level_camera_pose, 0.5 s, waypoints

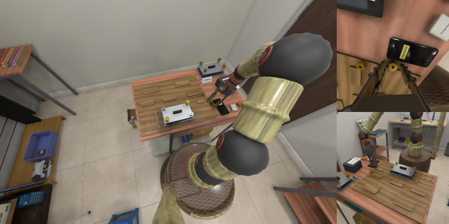R 320 725 469, -28 96 -8, 56 9 -82, 44. Camera 755, 0 88 47, 100 0 0
R580681367472596492556509418044

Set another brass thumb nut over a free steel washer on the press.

R580681367472596492556509418020
